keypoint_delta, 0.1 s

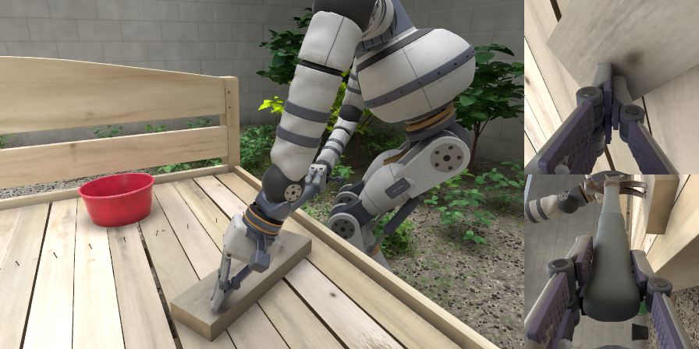R 134 367 913, -28 -9 -96, -4 100 -8, 32. L -78 398 496, -48 88 -8, 87 48 14, 0. Camera 470, 0 33 94, 100 1 0

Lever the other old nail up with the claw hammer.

R508504522501504501501484501 L502507501501502503501502503
